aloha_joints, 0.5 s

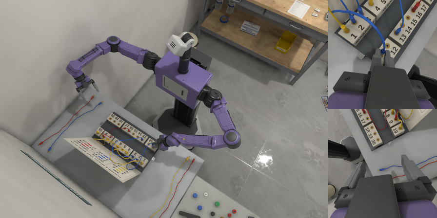R joints 116 86 75 87 -22 -111 -34, 475 -448 1090, 13 51 -85, 97 -26 0, 93. L joints 106 57 58 124 -92 -34 19, 470 83 944, 32 -56 -76, -87 -49 0, 11. Torso joints 773. Base. Camera 829 405 2477, -36 -25 -90, -59 81 1
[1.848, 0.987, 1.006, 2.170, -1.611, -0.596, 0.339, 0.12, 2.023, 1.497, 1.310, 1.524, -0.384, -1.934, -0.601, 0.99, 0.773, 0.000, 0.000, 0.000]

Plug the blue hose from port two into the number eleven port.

[1.794, 0.971, 0.983, 2.146, -1.708, -0.544, 0.360, 0.00, 2.023, 1.498, 1.310, 1.525, -0.384, -1.934, -0.601, 0.99, 0.773, 0.000, 0.000, 0.000]
